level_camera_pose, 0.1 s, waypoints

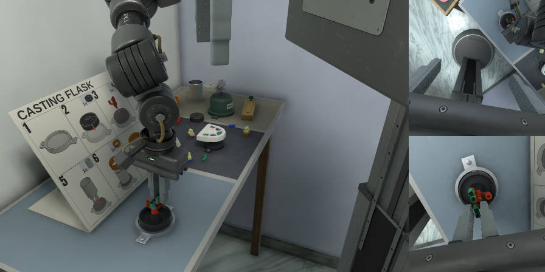R -98 443 554, -6 100 3, -90 -7 44, 13. L 7 96 430, 0 100 0, -16 0 99, 110. Base. Camera 519, 0 48 88, 100 1 0
R475611388494600503410493544013 L502524358500600500484500599110 B500500500

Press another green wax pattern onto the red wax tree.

R476611389495600503410494544013
